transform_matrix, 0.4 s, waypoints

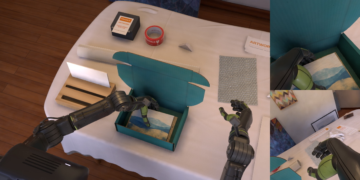R 602 -339 256, 57 67 -47, 76 -65 0, 34, tips 15 22 124, 21 71 125, 4 72 125, -12 73 122, -28 74 109. L 575 -50 50, -17 -44 -88, -98 2 18, 82, tips 15 2 124, 21 -96 125, 4 -95 125, -12 -96 121, -27 -96 106. Base. Camera -55 -309 1353, 47 24 -85, 36 -93 -7
right matrix: 0.304 0.760 0.575 0.602 0.361 -0.650 0.669 -0.339 0.882 0.004 -0.472 0.256; gripper: 0.034; thumb: 0.015 0.022 0.124; index: 0.021 0.071 0.125; middle: 0.004 0.072 0.125; ring: -0.012 0.073 0.122; little: -0.028 0.074 0.109
left matrix: 0.062 -0.983 -0.173 0.575 -0.899 0.020 -0.438 -0.050 0.434 0.182 -0.882 0.050; gripper: 0.082; thumb: 0.015 0.002 0.124; index: 0.021 -0.096 0.125; middle: 0.004 -0.095 0.125; ring: -0.012 -0.096 0.121; little: -0.027 -0.096 0.106
base: 0.000 0.000 0.000

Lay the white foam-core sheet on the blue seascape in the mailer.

right matrix: 0.303 0.760 0.575 0.601 0.362 -0.650 0.668 -0.339 0.881 0.006 -0.472 0.257; gripper: 0.035; index: 0.021 0.072 0.125; ring: -0.012 0.072 0.122; little: -0.028 0.075 0.109
left matrix: 0.051 -0.988 -0.148 0.580 -0.897 0.020 -0.442 -0.051 0.440 0.155 -0.885 0.049; ring: -0.013 -0.096 0.121; little: -0.028 -0.097 0.106
